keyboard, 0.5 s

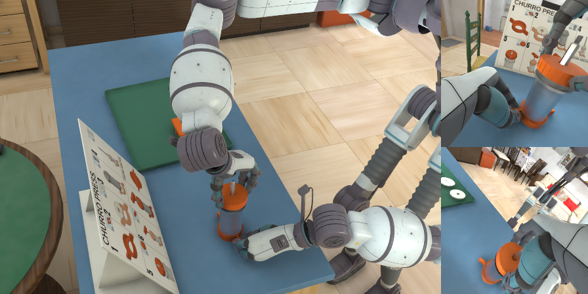R 55 912 839, 2 100 -3, 74 1 68, 67, tips 21 13 153, 34 101 155, 9 100 154. L 84 1046 794, -46 70 55, 77 0 64, 0, tips 22 -48 153, 25 -70 155, 8 -56 78. Base. Camera 1065, 2 67 74, 100 -3 0

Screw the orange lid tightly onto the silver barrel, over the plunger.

R> d1 f1 s1 e17 x15 thumb 1 -2 1
